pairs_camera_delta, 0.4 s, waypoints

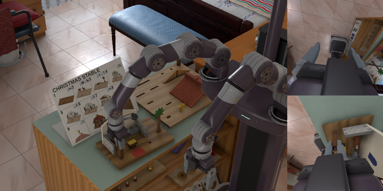R -104 221 2009, 10 74 67, -61 -49 63, 17. L 199 296 1616, 0 79 62, -66 -46 59, 94. Base. Camera 1523, 0 -79 -62

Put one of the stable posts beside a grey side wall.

R: position x=+0 y=+2 z=+2 grip=+15 | L: position x=-1 y=+0 z=+0 rotation rx=+0.0 ry=+0.0 rz=+0.0 | base forward=+0 left=+0 turn_left=+0.0
